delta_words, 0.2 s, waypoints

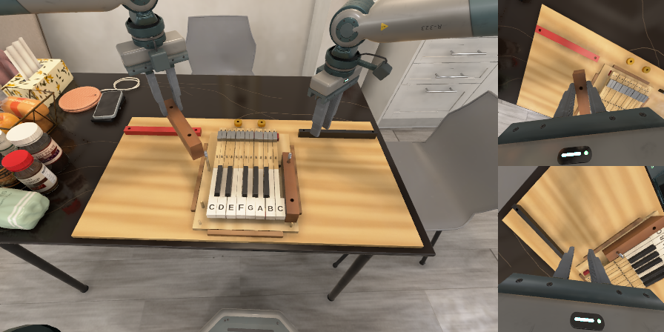R 194 438 484, 0 100 0, -75 0 -66, 34. L -199 383 499, 0 100 1, 85 0 53, 28. Base. Head 2 51. Camera 565, 0 78 62, 100 0 0

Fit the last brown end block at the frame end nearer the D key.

R right 25 down 7 away 21 ccw 12 L right 32 up 8 near 31 tipnear 1 cw 13 close 28 B500500500
